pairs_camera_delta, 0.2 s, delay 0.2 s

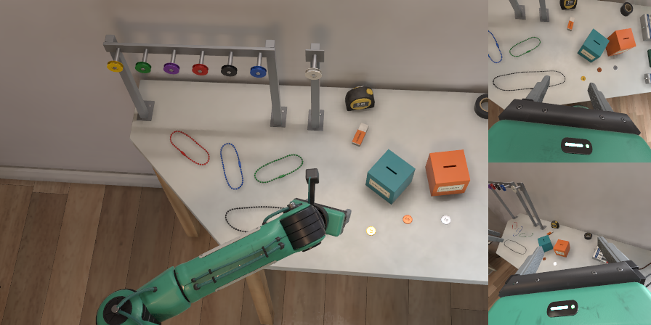R 630 51 1359, -37 -57 73, 87 -48 7, 110. L 179 101 1558, 34 -10 94, 92 24 -30, 78. Camera 1672, -9 -41 -91

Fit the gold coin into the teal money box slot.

R: position x=+0 y=+0 z=+0 rotation rx=+0.1 ry=+0.0 rz=+0.0 | L: position x=+74 y=+12 z=+61 rotation rx=-12.4 ry=-5.6 rz=+9.9 grip=-25
